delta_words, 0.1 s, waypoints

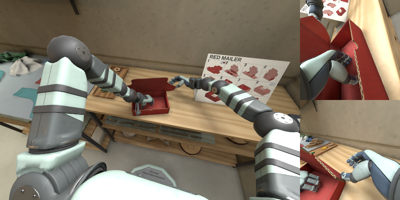R 135 492 486, -82 57 -8, -10 0 100, 32, tips 12 19 104, 18 63 105, 4 64 105, -10 64 102. L -20 597 400, -5 99 10, -86 1 -51, 51, tips 12 -8 105, 18 -73 105, 3 -71 105, -11 -71 102. Base. Head 14 53. Camera 1392, 0 80 60, 100 0 0

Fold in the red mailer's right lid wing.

R down 2 tipaway 0 open 5t501494501i500501500m500499500r500500500 L left 3 down 12 near 2 tipleft 1 open 3t501499500i501496500m500500500r500500500 B500500500 E502505
